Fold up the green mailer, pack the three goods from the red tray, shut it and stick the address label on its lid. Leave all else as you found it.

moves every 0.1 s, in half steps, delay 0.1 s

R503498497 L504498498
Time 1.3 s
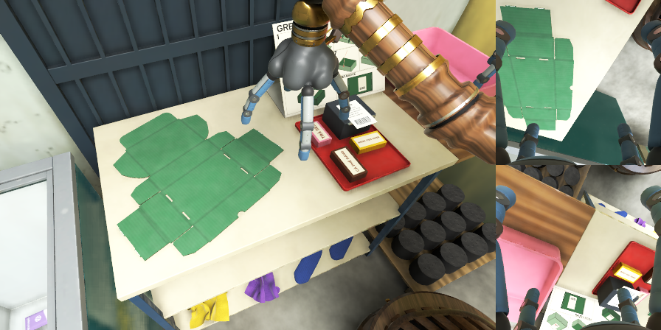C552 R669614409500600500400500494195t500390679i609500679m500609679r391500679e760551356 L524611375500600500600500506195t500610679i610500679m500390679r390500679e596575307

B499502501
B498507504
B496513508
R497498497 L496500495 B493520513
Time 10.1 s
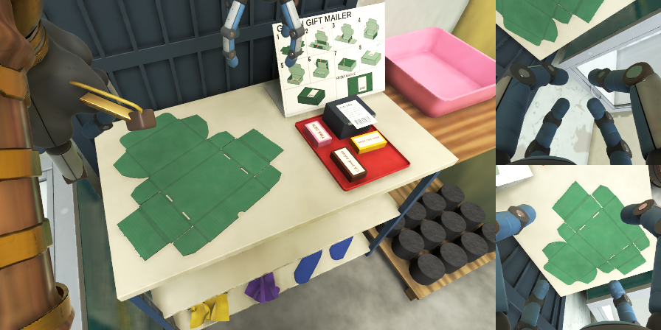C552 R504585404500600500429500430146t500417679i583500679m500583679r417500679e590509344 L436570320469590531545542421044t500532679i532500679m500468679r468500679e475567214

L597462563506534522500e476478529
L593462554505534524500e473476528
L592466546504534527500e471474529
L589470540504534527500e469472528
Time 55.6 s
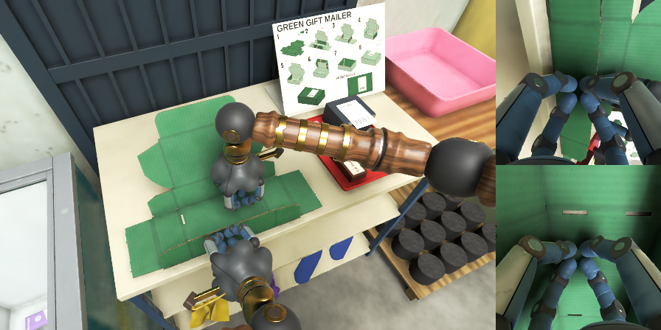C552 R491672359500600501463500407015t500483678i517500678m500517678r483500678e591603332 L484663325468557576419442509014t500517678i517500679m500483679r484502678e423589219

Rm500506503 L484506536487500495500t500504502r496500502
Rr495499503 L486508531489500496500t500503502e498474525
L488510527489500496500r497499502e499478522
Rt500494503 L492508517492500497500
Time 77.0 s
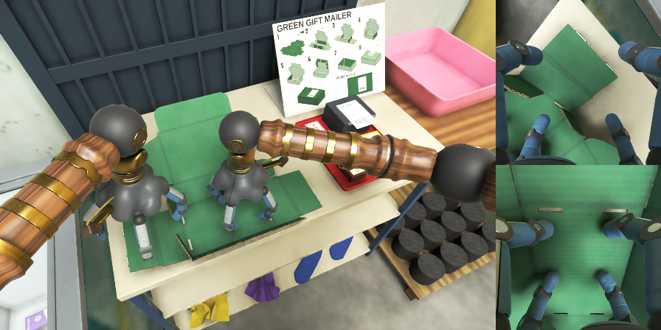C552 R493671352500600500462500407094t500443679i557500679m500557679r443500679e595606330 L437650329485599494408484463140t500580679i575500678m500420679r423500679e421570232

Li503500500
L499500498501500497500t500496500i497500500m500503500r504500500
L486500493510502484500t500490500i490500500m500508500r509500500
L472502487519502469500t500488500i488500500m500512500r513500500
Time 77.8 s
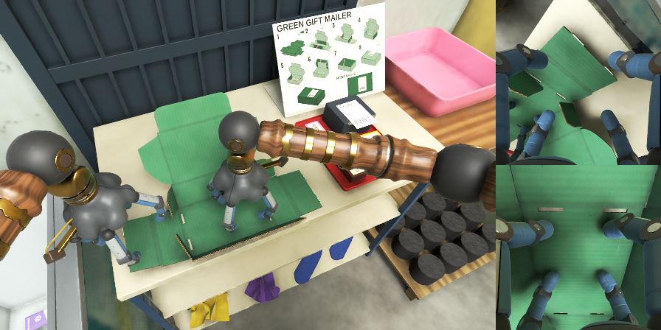C552 R493671352500600500462500407094t500443679i557500679m500557679r443500679e595606330 L431651326511599510408514464112t500565679i565500679m500433679r435500679e416578215

L500534496521502479500t500492499i488500498m500512498r512500498
L500534496519502480500t500499500i499500500m500501500r501500500
Rr493501502 L499534494519502480500t500497499i495500499m500505499r505500499
L499534494519502480500t500500501i502500501m500499501r498500501
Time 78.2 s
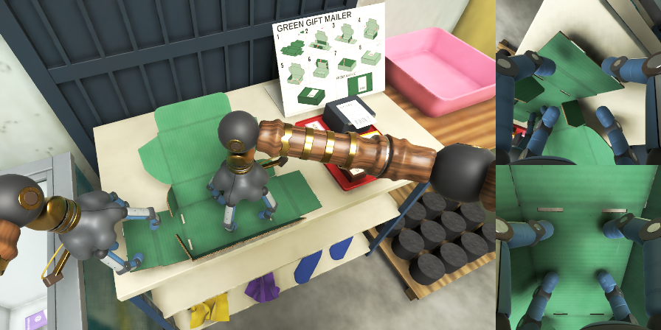C552 R493671352500600500462500407094t500443679i556500679m500557679r443500678e595606330 L430659325531592526412538471090t500555678i553500678m500445678r446500678e418590204

L510520498517502485500
Ri504499501 L519500502514502491500e509520482
L524492504511502495500
L523490502512502497500
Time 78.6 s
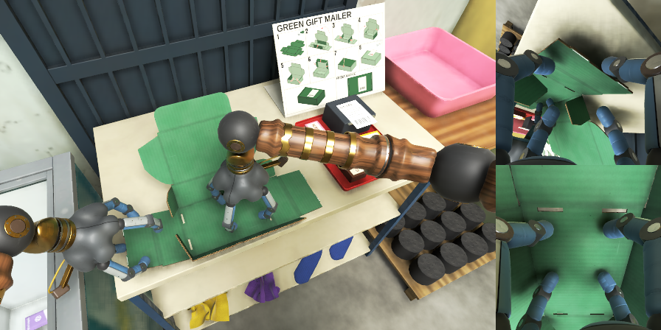C552 R493672352500600500462500407094t500443679i557500679m500557679r443500678e595606330 L433661325540584536416549478090t500555679i554500679m500445679r446500679e422598197

Rr493501503 L522474505511502499500
L523456507507500501500
L529446511505500502500
Rm499501501 L537444514e490482511
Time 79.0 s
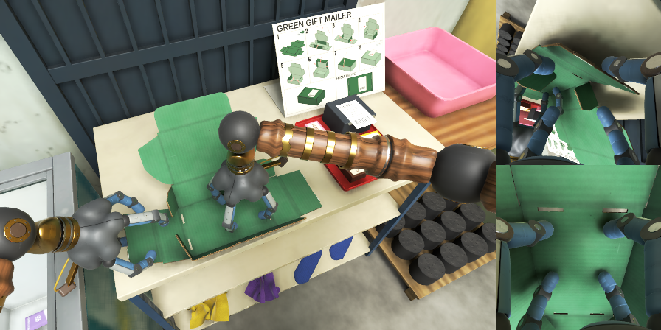C552 R493672352500600500462500407094t500443679i557500678m501557679r444500679e595606330 L438654326540582541416551482090t500555679i554500679m500445679r445500679e423600194

Ri503498502 L548446518t500500499e490478520
L554450521e492482526
L559458523t500499499
L562464524
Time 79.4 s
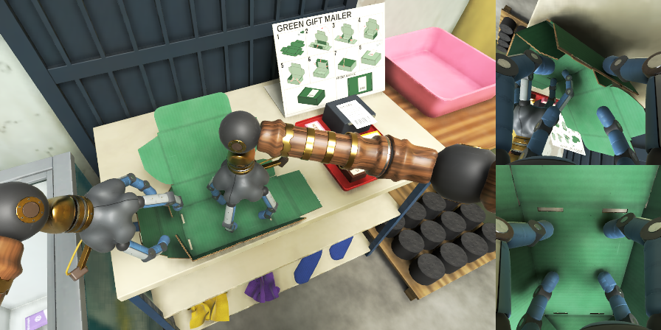C552 R493671352499600500462500407094t500443679i557500678m500557679r443500679e595606330 L448643330540582542415550482091t500556679i554500679m500445679r445500679e420596196

Rr492502502 L565472525t500498500
L563480526
L557488522t500498500e505494531
Ri504498502 L548494518
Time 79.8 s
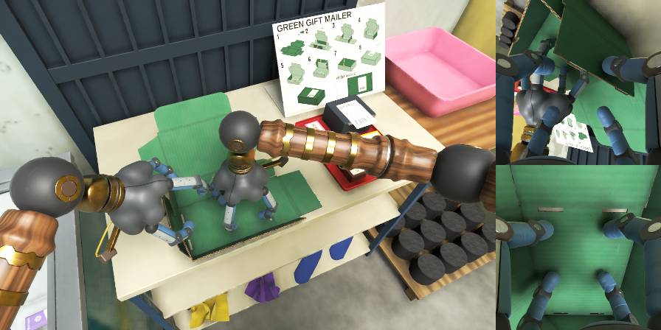C552 R493671352499600500462500407094t500443679i557500679m500557679r443500679e595606330 L461637336540582542416551482091t500555679i554500679m500445679r445500679e421595203

L527498510t500498500
L511498504
Rm499501500
L502500499
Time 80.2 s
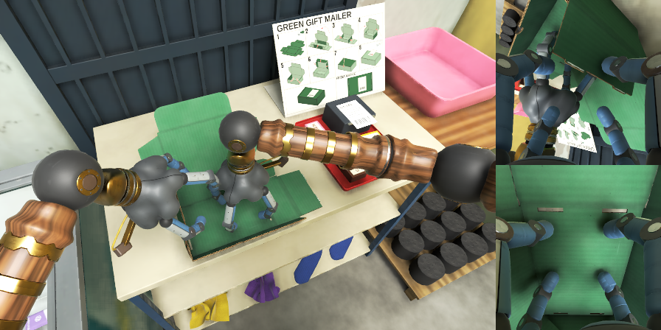C552 R493671352499600500462499407094t500443679i557500679m500557679r443500679e595606330 L466637338540582542416551482090t500555679i554500679m500445679r445500679e422595206

hold
hold
Ri504498503
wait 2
Rm499500500
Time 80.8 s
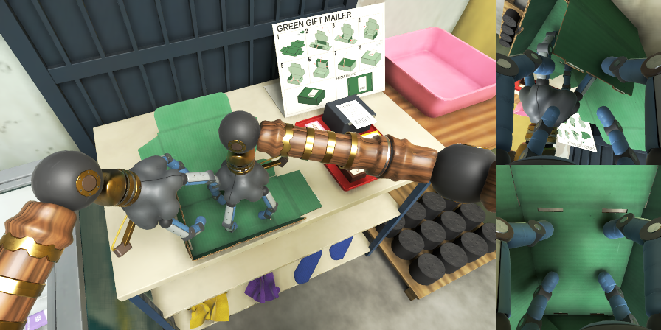C552 R493671352500600500462500407094t500443679i557500679m500557679r443500679e595606330 L466637338540581542416551483090t500555679i554500679m500445679r445500679e422595206

Rm500499500
L504500500
hold
Ri505498502m501500500 L503500501
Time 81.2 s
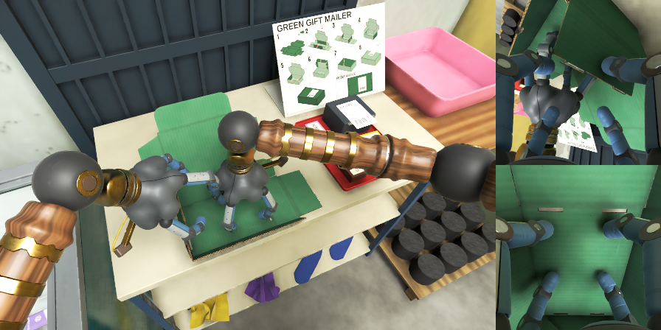C552 R493671352500600500462500407094t500443679i556500679m499557679r443500679e595606330 L466637338540581542416551483090t500554679i554500679m500445679r445500679e422595206

L497500499
L483496492500498504500
L467490487498496510500
Ri505498501 L459488484499496512500
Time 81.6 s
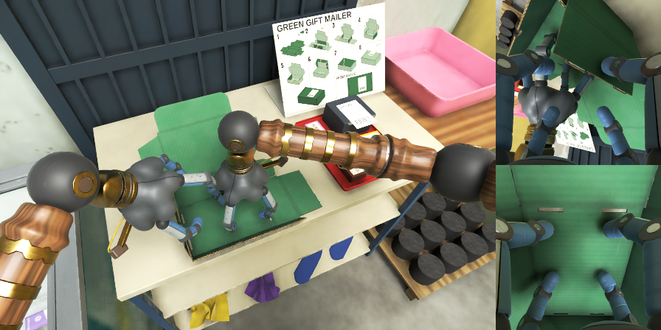C552 R493671352500600500462500407094t500443679i557500679m500557679r443500679e595606330 L463636336538582542415549482089t500554679i554500679m500445679r445500679e421595205

L458488482499498512500
L465480486499498507500
R505516497 L476476491496496506500t500500499e486474498
R506482495500500500500 L493490499481480502500t500501500e487462530
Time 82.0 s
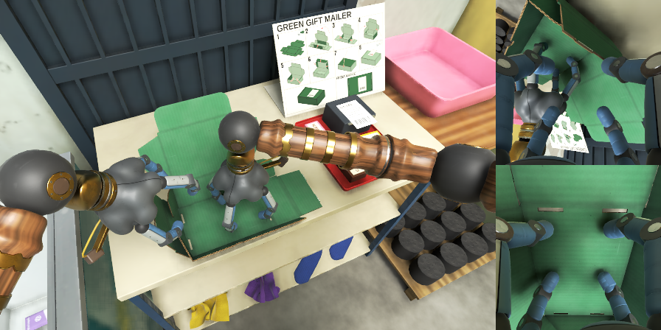C552 R493671352500600500462500407094t500443679i557500679m500557679r443500679e595606330 L454633333531585542412543479089t500554679i554500679m500445679r445500679e419591202

R509442491500502500500 L510506508464462499500
R515412495500508500500i499500500r501500499 L521512512457456498500
R526406499500514500500i497501499r506499498e511468524 L520512510457454498500
R538410506500522500500i496502499e527450538 L518514509457454498500
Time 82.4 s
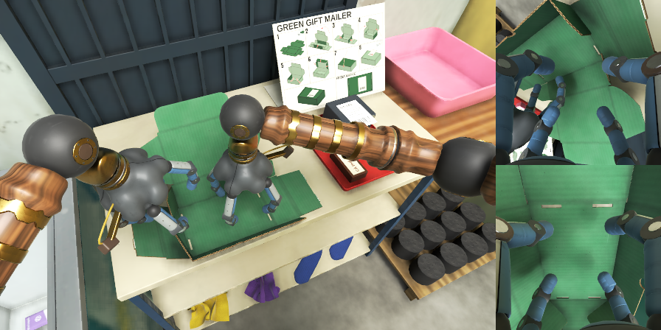C552 R495658351499600500458500409094t500443679i560498680m500557679r438501680e597604332 L455635334523594526423534446090t500555679i554500679m500445679r445500679e417583212

R549422515500530500500r504499499e541432551 L523516511459456501500
R564454523497542499500e558440544 L549524521468456512500
R574484527497552499500e566458529 L573534530478458524500
R578498530497556499500e568476517 L577546533485466525500
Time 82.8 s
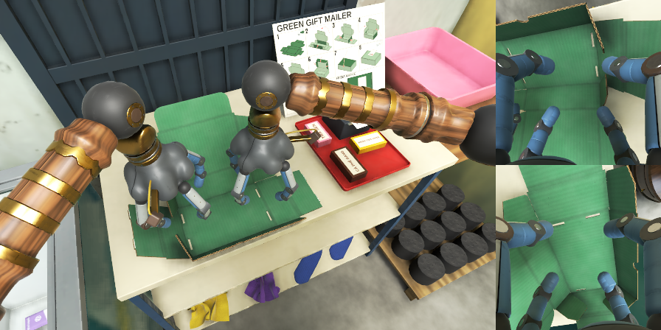C552 R506645355499600501435500424094t500443679i557500679m500557679r442500679e607593341 L463640337513599506447512416090t500555679i554500679m500445679r445500679e423577231

R578500530497554499500e563500502 L566558529490474520500
R571508529497548499500e555518490 L542574520496486511500
R562520524499542498500e549508493 L519584513
R543530517499526498500e538492502 L503580505
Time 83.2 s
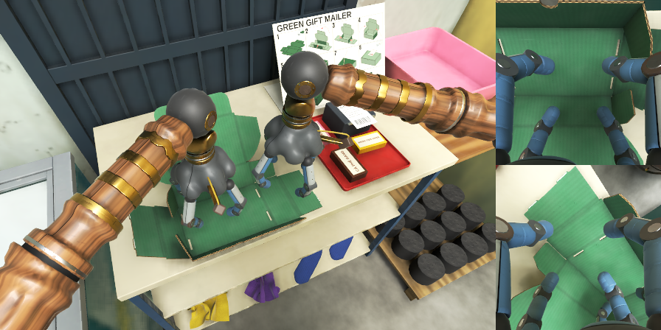C552 R523647362499600500411499455094t500443679i557500679m500557679r442500679e623592342 L474654344500600500461500408090t500555679i554500679m500445679r445500679e434579246

R526534512500510500500e522494501 L498568501503502501500
R517532508 L499554498
R511528506 L499542498
R511526504 L499534498
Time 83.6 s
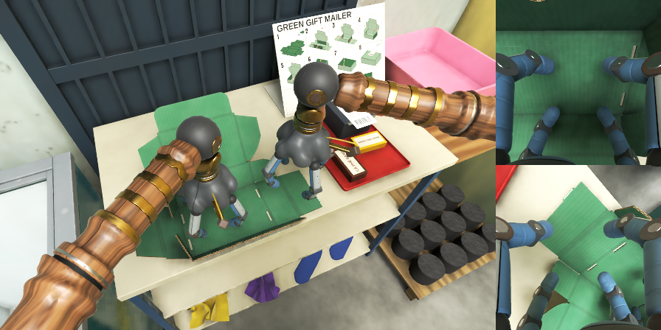C552 R528653365499600500407499463094t500443679i557500679m500557679r442500679e630592341 L475668344500600500460500408090t500555679i554500679m500445679r445500679e438585247

R509522505 L500530496
R505512502 L498518496
hold
Li501501501
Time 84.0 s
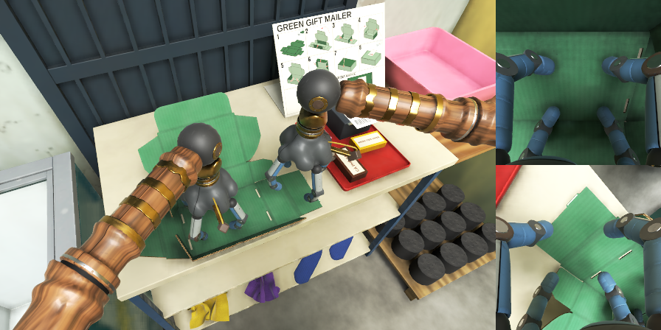C552 R530658366499600500407499463094t500443679i557500679m500557679r442500679e631594340 L475672344500600500460500408090t500555679i554499678m500445678r445500678e440588246

R498500501
Rm500501500
Rt500488503i512500502m500512502r488500502 Lr500501501
Rt500462501i539500500m500540500r461500500 Li502501501
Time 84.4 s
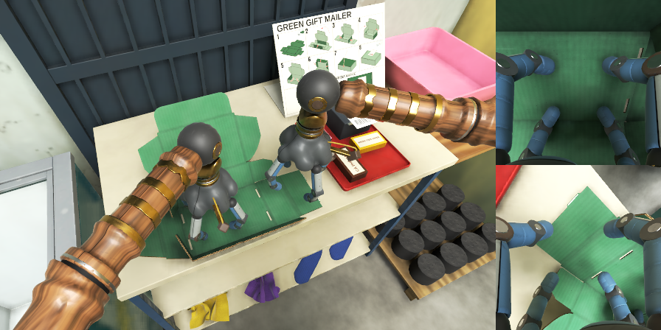C552 R530658366499600500407499463094t500443679i557500679m500557679r442500679e631594340 L475672345500600500461500408090t500555679i554500678m500446678r445500678e440588247

Rt500435489i565500490m500563491r438500491 Lm500499501
Rt500435478i568500481m500566482r434500482 Lt500499501i502501502
Rt500456479i548500481m500548481r452500481 L498518496500500500500
hold
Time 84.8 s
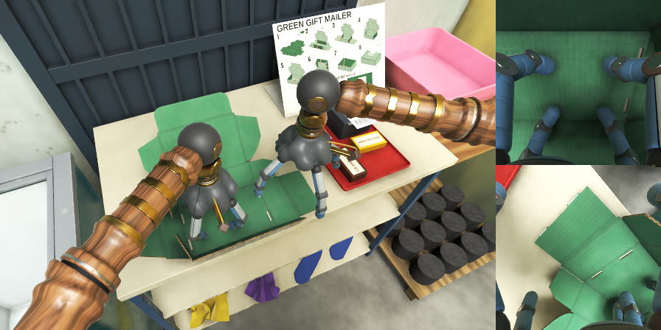C552 R530658366499600500407499463195t500376668i624500670m500622671r378500671e631594340 L475672345500600500461500408090t500555679i554500678m500446679r446500679e440588247

R499500498 Lr499501501
Rt500494494
Rt500499497 Lt500499500
R497502499t500504504i498500501m500498501r502500501 Li503500501m500498501
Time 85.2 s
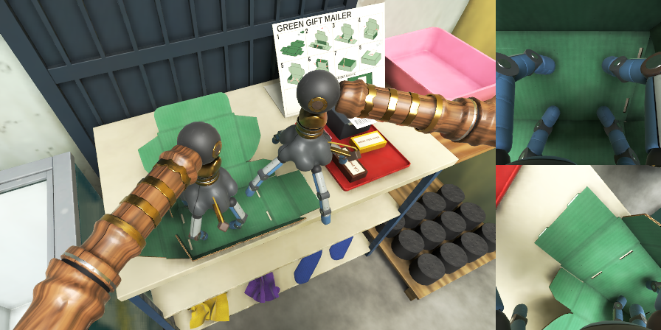C552 R530658366499600500407499463195t500364660i638500662m500637662r363500662e631595340 L474672345500600500461500408090t500555679i554500679m500446679r446500679e440588247

R486528493t500509508i492500504m500491504r509500504
R472562487500502500500t500511510i487500507m500487508r513500508
R453558480500504500500t500510508i488500507m500487508r513500508
R441528477502504499500t500510507i489500507m500489508r512500508e443506500 Lm499498501
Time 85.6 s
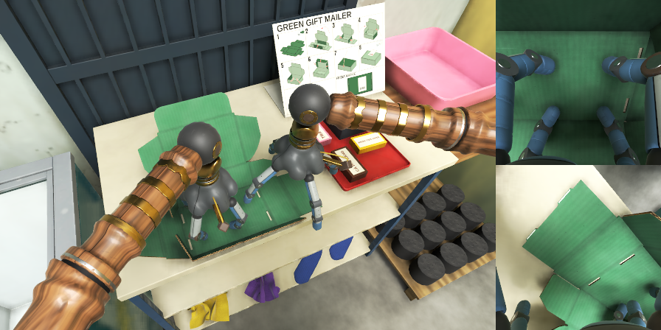C552 R527665365499600500407499463195t500372667i631500665m500630666r370500666e628598338 L474672345500600500461500408090t500555679i554500679m500446679r446500679e440588247

R453506480501502502500t500509506i489500507m500487508r513500508 Lr498501502
R477494489499500507500t500508506i488500508m500488508r512500508
R490490493496500511500t500507505i501500499m500488506r499501499
R493492494496500511500t500508504m500488503 Lt500499499
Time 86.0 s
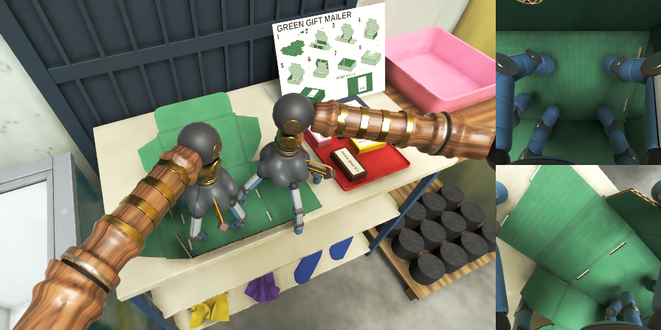C552 R518668362498600500406498466195t500383675i619500673m500616675r381498674e621599338 L474672345500600500461500408089t500555679i555500679m501446679r446500679e440588247

R493492494496498511500t500509502i506500496m500488501 Li503500502m499497501
R494490496496500511500t500508501m500489500
R494490496496500511500t500505500m500488500 Li503500502r497500501
R494490496496500511500m500487500 Lt500501501
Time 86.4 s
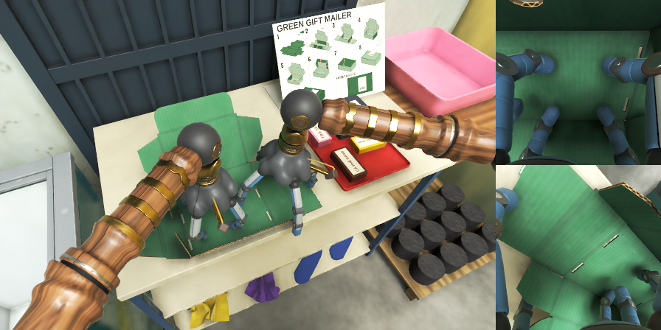C552 R516666360489599496407488466185t500394679i623500671m500600679r378500671e624601337 L474672345500600501460501408089t500554678i555500679m500445679r446500679e440588247

R497490497496500511500t500501500m500487500 Lm499497501
R497490497494500511500t500501500m500488500 Lr496500501
R497488497494500511500t500502500m500494500
R497490497497502512500t500503500m500496500 Lt500501500m499497501
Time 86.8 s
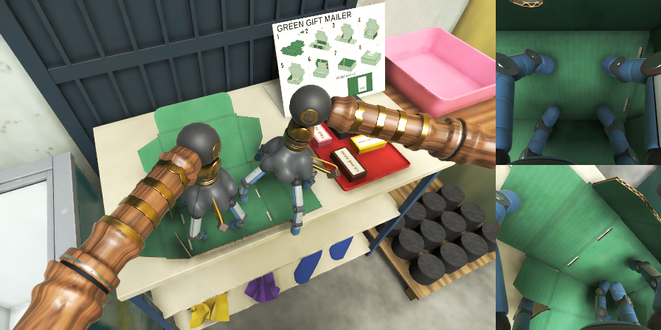C552 R515664360481598493408480466170t500396679i623500671m500586678r378500671e627603335 L474672345500600501460501408089t500554679i555500679m500445679r446500679e440588247

R497492497497502512500t500508500
R494492496495500513500t500508500r499500500
R495492498495500513500 Lr495500501
R495494498496500511500t500504500
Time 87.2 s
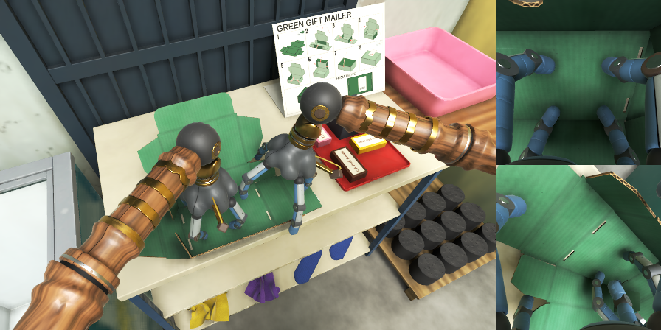C552 R513662359471595490410469469158t500405679i623500671m500582678r379498672e631606332 L474672345500600501460501408089t500554679i555500679m500446679r446500679e440588246

R494494496498500510500t500503500
R494494496498500510500t500503500 Lm499497500
R495494498498500510500t500503500
R495494498499498512500e510506493
